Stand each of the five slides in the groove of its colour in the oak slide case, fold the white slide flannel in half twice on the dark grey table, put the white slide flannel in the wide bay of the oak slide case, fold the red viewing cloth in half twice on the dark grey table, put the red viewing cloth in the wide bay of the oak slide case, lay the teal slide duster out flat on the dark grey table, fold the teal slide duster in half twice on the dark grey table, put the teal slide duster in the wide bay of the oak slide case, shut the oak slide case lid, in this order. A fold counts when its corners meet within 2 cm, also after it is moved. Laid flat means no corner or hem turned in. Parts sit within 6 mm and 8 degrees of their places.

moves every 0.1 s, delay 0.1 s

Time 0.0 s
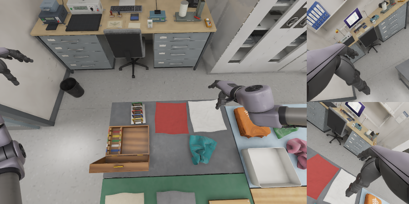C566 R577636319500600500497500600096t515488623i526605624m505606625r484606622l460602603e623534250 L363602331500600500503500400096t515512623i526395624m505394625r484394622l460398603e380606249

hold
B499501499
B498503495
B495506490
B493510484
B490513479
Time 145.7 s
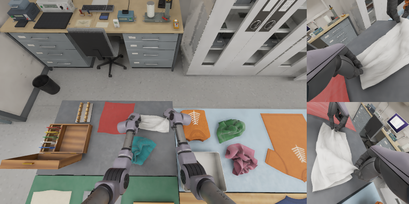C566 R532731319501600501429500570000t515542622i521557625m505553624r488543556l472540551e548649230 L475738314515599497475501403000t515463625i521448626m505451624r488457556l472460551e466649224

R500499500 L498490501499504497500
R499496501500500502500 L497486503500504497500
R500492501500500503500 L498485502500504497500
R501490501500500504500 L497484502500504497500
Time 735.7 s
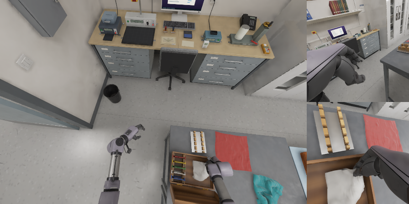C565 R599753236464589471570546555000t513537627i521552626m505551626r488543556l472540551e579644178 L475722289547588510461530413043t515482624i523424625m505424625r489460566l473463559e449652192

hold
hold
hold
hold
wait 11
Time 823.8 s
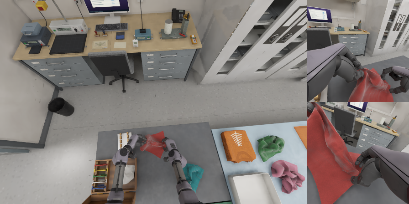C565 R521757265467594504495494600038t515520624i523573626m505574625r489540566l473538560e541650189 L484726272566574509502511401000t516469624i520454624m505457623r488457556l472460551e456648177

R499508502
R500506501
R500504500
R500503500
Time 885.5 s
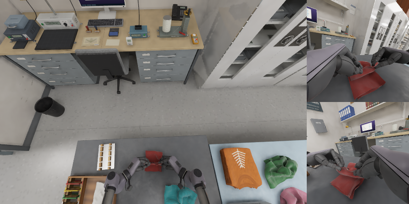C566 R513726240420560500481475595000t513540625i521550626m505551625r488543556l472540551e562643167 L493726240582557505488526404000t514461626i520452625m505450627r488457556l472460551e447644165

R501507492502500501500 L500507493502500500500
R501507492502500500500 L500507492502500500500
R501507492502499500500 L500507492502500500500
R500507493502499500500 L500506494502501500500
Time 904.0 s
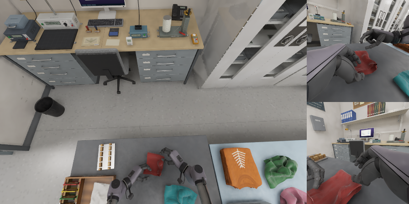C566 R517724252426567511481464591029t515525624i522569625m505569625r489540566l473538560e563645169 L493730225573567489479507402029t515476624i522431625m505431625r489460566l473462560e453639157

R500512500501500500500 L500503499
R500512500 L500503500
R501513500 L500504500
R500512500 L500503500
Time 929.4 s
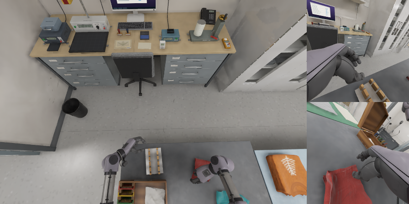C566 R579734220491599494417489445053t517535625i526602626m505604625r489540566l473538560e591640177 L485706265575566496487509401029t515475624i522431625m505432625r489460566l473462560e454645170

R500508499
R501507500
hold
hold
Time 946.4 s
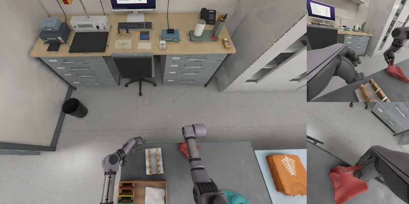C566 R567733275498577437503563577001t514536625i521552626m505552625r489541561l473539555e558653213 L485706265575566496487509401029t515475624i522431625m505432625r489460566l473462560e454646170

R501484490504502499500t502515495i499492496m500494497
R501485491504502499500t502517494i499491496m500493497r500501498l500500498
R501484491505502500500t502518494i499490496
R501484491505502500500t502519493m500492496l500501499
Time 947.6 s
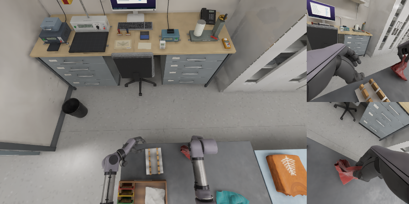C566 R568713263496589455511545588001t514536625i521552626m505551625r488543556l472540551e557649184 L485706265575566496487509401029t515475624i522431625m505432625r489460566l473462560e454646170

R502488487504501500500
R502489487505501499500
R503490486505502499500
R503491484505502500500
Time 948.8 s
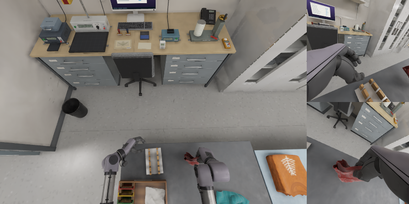C566 R571702248495596473517527595001t514536625i521552626m505552625r488543556l472541551e559637158 L485706266575566496487509401029t515475624i522431625m505432625r489460566l473462560e454646170

hold
hold
hold
hold
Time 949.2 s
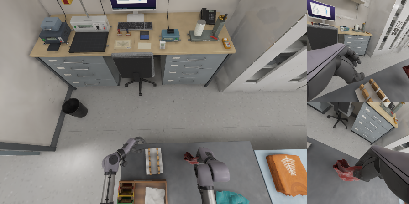C566 R571702248495596473517528595001t514536625i521552626m505552625r488543556l472541551e559637158 L485706265575566496487509401029t515475624i522431625m505432625r489460566l473462560e454645170

hold
hold
hold
hold
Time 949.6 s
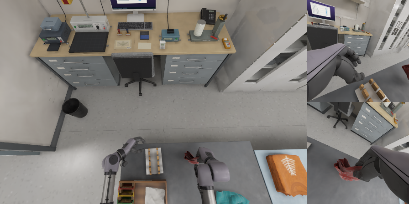C566 R571702248495596473517528595001t514536625i521552626m505552625r488543556l472541551e559637158 L485706265575566496487509401029t515475624i522431625m505432625r489460566l473462560e454645170

hold
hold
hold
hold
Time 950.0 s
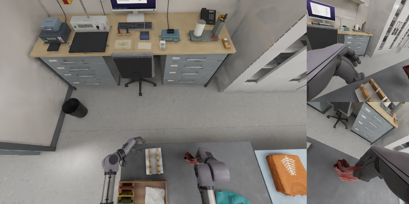C566 R571702248495596473517528595001t514536625i521552626m505552625r488543556l472541551e559637158 L485706265575566496487509401029t515475624i522431625m505432625r489460566l473462560e454645170

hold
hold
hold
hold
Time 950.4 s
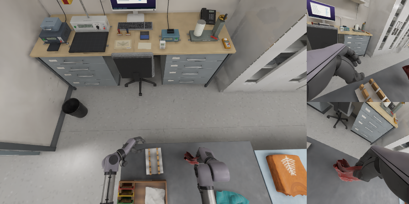C566 R571702248495596473517528595001t514536625i521552626m505552625r488543556l472541551e559637158 L485706265575566496487509401029t515475624i522431625m505432625r489460566l473462560e454645170

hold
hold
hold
R501500495500504500500
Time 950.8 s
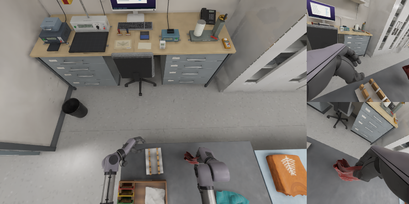C566 R571702248495596473517528595001t514536625i521552626m505552625r488543556l472541551e559637158 L485706265575566496487509401029t515475624i522431625m505432625r489460566l473462560e454645170

R502500491500507500500
R503500488500508500500
R504500487500509500500
R504500485500510500500
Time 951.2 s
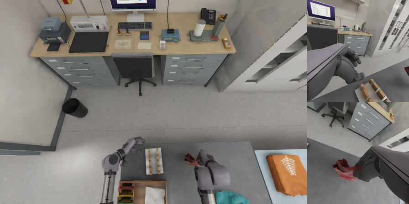C566 R572702244492596474526527593001t514536625i521552626m505552625r488543556l472541551e559635156 L485706265575566496487509401029t515475624i522431625m505432625r489460566l473462560e454645170

R504501483500511500500
R504501483500512500500
R505501482500513500500
R504500482500512500500
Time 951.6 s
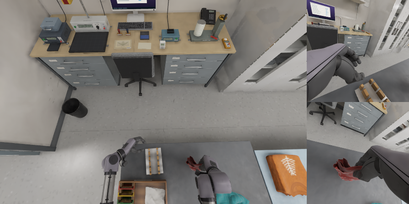C566 R573702238488596475540528588001t514536625i521552626m505552625r488543556l472541551e558630150 L485706265575566496487509401029t515475624i522431625m505432625r489460566l473462560e454646170

R504500482500512500500
R505501483500513500500
R505501482500513499500
R505500482500512499500
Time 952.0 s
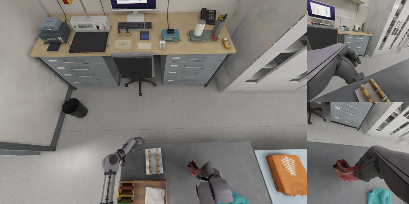C566 R576703229483596478557528577001t514536625i521551626m505552625r488543556l472541551e558625145 L485706265575566496487509401029t515475624i522431625m505432625r489460566l473462560e454646170

R504500483500511500500
R504501485500510500500
R503501486500509500500
R502500488500509500500
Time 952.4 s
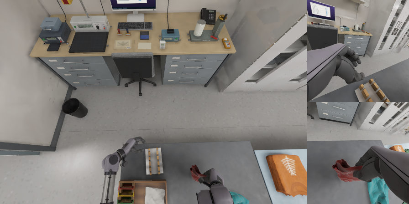C566 R577703222480596481569527567001t513536625i521551626m505552625r488543556l472541551e557620140 L485706265575566496487509401029t515475624i522431625m505432625r489460566l473462560e454646170

R503500490499507500500
R502500494500504500500
hold
hold
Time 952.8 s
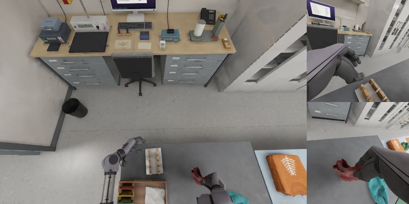C566 R578703219479596483575527561001t513536625i521551626m505552625r488543556l472541551e557617138 L485706265575566496487509401029t515475624i522431625m505432625r489460566l473462560e454645170

hold
hold
hold
hold
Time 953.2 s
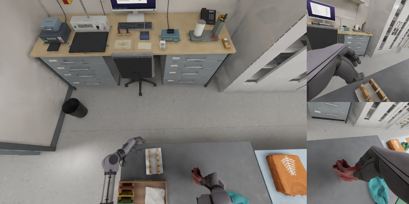C566 R578703219479596483575527561001t513536625i521551626m505552625r488543556l472541551e557617138 L485706265575566496487509401029t515475624i522431625m505432625r489460566l473462560e454645170

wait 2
R500496500e500497500 L500496500e500496500
R500489500e500490500 L500489500e500489500
R500482500e500483500 L500482500e500482500
R500476500e500479499 L500476500e501479499
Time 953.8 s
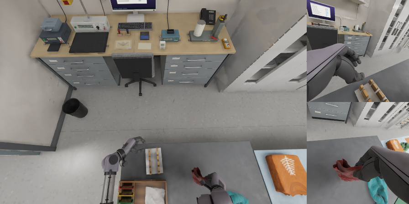C566 R578702219479596483575527561001t513536625i521551626m505552625r488543556l472541551e557616138 L485705265575566496487509401029t515475624i522431625m505432625r489460566l473462560e454645170

R500474500e500478499 L500474500e501479498
R500478500e500480500 L500478500e501480499
R500481500e500481500 L500480500e500480500
R500481500e500481501 L500481500e500480501
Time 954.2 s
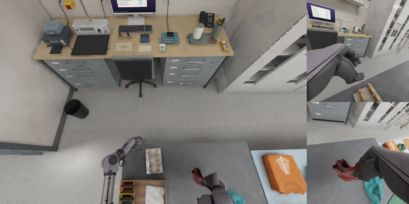C566 R575700216479596483575527560001t513536625i521551626m505552625r488543556l472541551e553615135 L483703264575567495486509401029t515475624i522431625m505432625r489460566l473462560e451644168

R500481500e500481501 L500482500e499480501
R500482500e500481501 L500482501e499480501
R500486500e501483502 L500486501e498481503
Re501491502 L500494500e499489502
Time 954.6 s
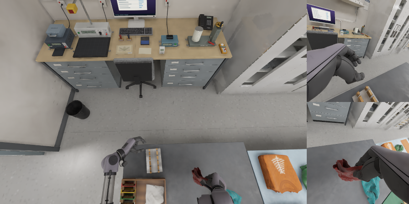C566 R579700218479596483574527561001t513536625i521551626m505552625r488543556l472541551e558615137 L485704264575566497487509401029t515475624i522431625m505432625r489460566l473462560e456644168

hold
hold
R500499500
hold
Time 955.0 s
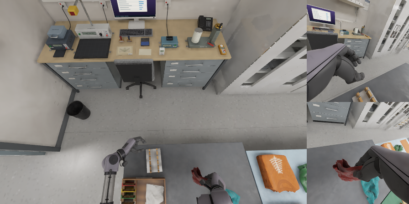C566 R577705217479596483575527561001t513536625i521551626m505552625r488543556l472541551e556619136 L485709264575566496487509401029t515475624i522431625m505432625r489460566l473462560e453648169

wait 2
B498504501
B494512503
B490522505
B485531506
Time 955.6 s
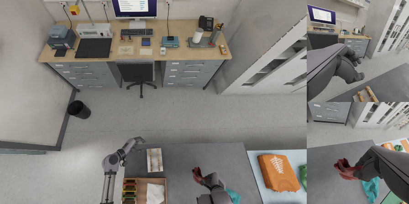C566 R574704215479596483575527561001t513536625i521551626m505552625r488543556l472541551e553617134 L481707262575566496486509401029t515475624i522431625m505432625r489460566l473462560e451646167

B482539507
B479545509
B476551511
B473556512
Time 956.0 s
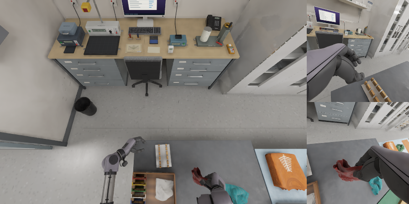C566 R570702218479596483574527561001t513536625i521551626m505552625r488543556l472541551e552616138 L477705264575566496487509401029t515475624i522431625m505432625r489460566l473462560e449645170

B471559512
B470561513
B470562513
B471561513
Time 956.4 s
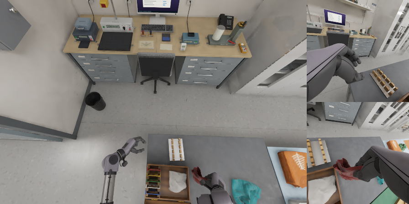C566 R570704218479596483574527561001t513536625i521551626m505552625r488543556l472541551e553618138 L477708264575567497487509401029t515475624i522431625m505432625r489460566l473462560e450647170

B472559512
B473556512
B475552511
B478546510
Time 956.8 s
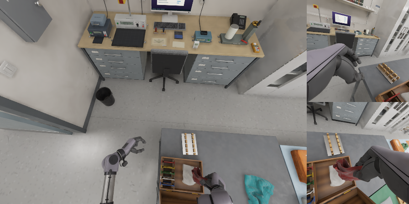C565 R571705214479596483574527562001t513536625i521551626m505552625r488543556l472541551e554619134 L478709259575567497488509401029t515475624i522431625m505432625r489460566l473462560e451648165

B481540508
B485532507
B488524505
B492515503
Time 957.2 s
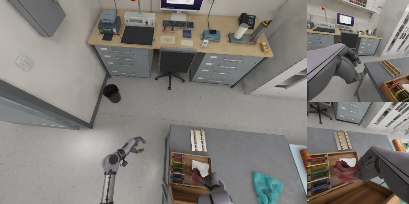C566 R571704218479596483575527560001t513536625i521551626m505552625r488543556l472541551e551617138 L479707265575567496486509401029t515475624i522431625m505432625r489460566l473462560e449646170

B497506501
hold
hold
hold
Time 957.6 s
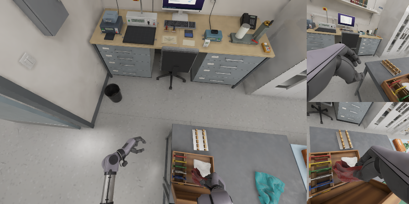C566 R578705217479596483575527561001t513536625i521551626m505552625r488543556l472541551e557619136 L486709264575566496487509401029t515475624i522431625m505432625r489460566l473462560e454648168

hold
hold
hold
hold
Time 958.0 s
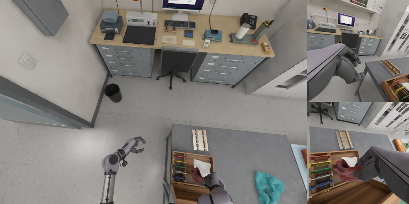C566 R578705217479596483575527561001t513536625i521551626m505552625r488543556l472541551e557619136 L485709264575566496487509401029t515475624i522431625m505432625r489460566l473462560e454648168

hold
hold
hold
hold
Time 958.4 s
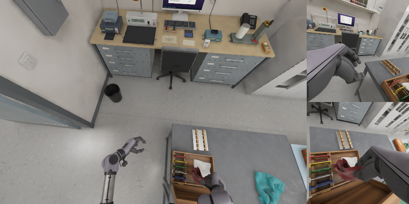C566 R578705217479596483575527561001t513536625i521551626m505552625r488543556l472541551e557619136 L485709264575566496487509401029t515475624i522431625m505432625r489460566l473462560e454648168

hold
hold
hold
hold
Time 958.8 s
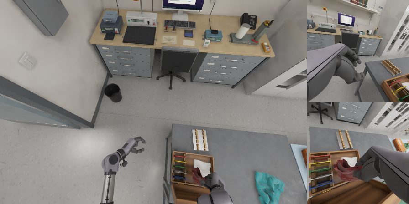C566 R578705217479596483575527561001t513536625i521551626m505552625r488543556l472541551e557619136 L485709264575566496487509401029t515475624i522431625m505432625r489460566l473462560e454648168

hold
hold
hold
hold
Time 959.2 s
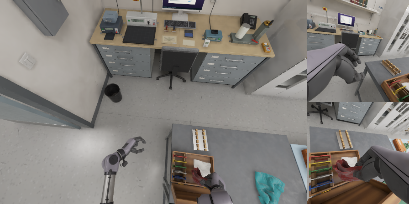C566 R578705217479596483575527561001t513536625i521551626m505552625r488543556l472541551e557619136 L485709264575566496487509401029t515475624i522431625m505432625r489460566l473462560e454648168

R500506500
R501513499
R501515499499500501500
R501515499
